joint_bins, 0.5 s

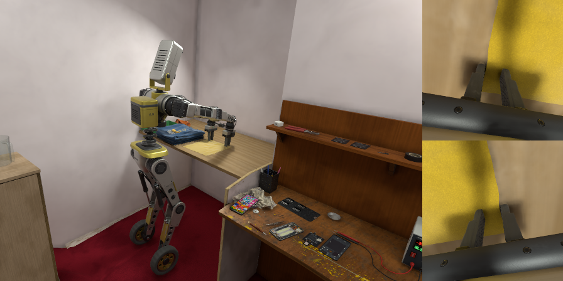R joints 78 0 -106 27 103 -73 -75, 586 -85 838, -4 4 -100, 98 18 -3, 27. L joints 80 11 -104 51 96 -70 -40, 554 87 838, -2 -5 -100, -98 -18 3, 25. Torso joints 443. Base. Camera -721 -1420 1492, 61 72 -32, 77 -63 6

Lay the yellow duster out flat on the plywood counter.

132 142 126 158 124 133 145 31 129 133 127 141 125 130 137 30 128 128 128 128
